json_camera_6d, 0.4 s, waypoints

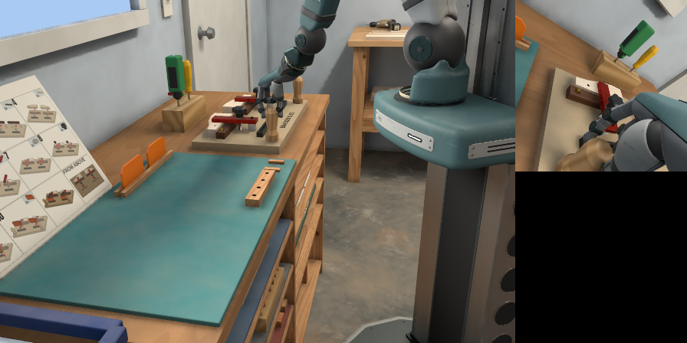R 38 -157 1339, 1 91 40, -69 -29 66, 4, tips -3 34 124, 31 61 126, 6 45 69. Base. Camera 1284, -3 -92 -39
{"arm": {"position": [0.038, -0.157, 1.339], "rotation": [-0.725, 0.282, -0.629, -0.689, -0.289, 0.665], "gripper": 0.004, "thumb": [-0.003, 0.034, 0.124], "index": [0.031, 0.061, 0.126], "middle": [0.006, 0.045, 0.069]}, "base": [0.000, 0.000, 0.000]}

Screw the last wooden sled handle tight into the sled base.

{"arm": {"position": [0.038, -0.157, 1.339], "rotation": [-0.725, 0.283, -0.629, -0.689, -0.288, 0.665], "gripper": 0.000, "thumb": [0.010, 0.043, 0.124], "index": [0.024, 0.049, 0.121], "middle": [0.006, 0.045, 0.068]}, "base": [0.000, 0.000, 0.000]}
